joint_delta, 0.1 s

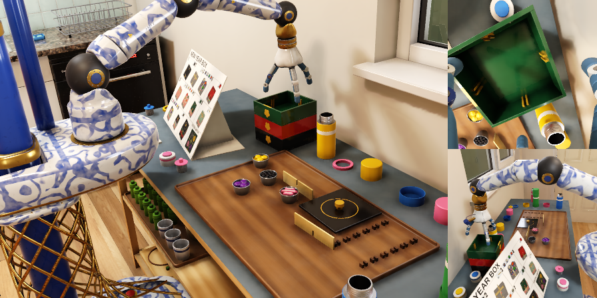R joints -10 59 -25 55 26 66 38, 695 -11 188, 8 2 -100, 62 -78 3, 142, tips 0 -86 144, 74 43 144, -73 42 145. Torso joints 556. Base. Camera -187 -1277 725, 40 81 -43, 88 -47 -8

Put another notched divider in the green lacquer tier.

R511475505544490488444496t500507502i491495502m508495501 B500500500
